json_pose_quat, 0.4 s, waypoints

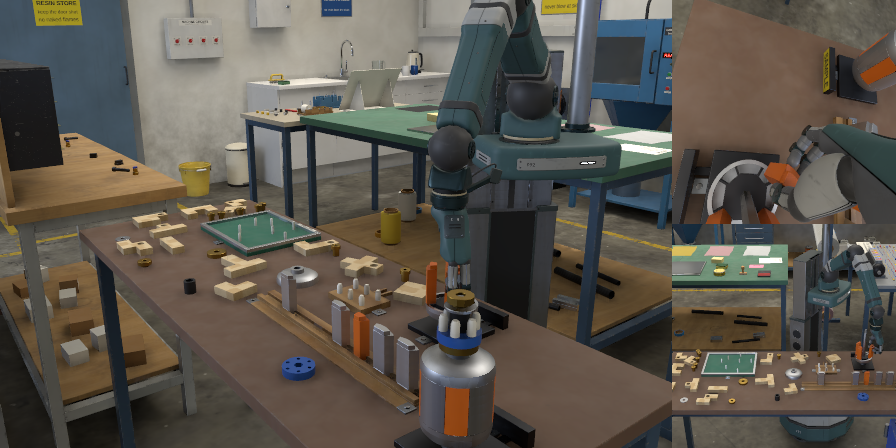R 455 -281 141, -60 6 -80, 80 -8 -60, 12, tips 17 51 120, 24 77 99, 4 78 104. Base. Camera 1526 -570 569, -95 7 -29, 8 100 -2
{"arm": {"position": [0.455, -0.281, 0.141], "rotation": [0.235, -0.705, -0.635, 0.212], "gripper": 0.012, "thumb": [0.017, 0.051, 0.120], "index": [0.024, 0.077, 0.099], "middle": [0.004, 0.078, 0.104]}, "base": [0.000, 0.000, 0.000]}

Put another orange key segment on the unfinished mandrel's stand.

{"arm": {"position": [0.449, -0.279, 0.138], "rotation": [0.236, -0.708, -0.631, 0.211], "gripper": 0.000, "thumb": [0.019, 0.061, 0.115], "index": [0.023, 0.075, 0.099], "middle": [0.005, 0.077, 0.104]}}
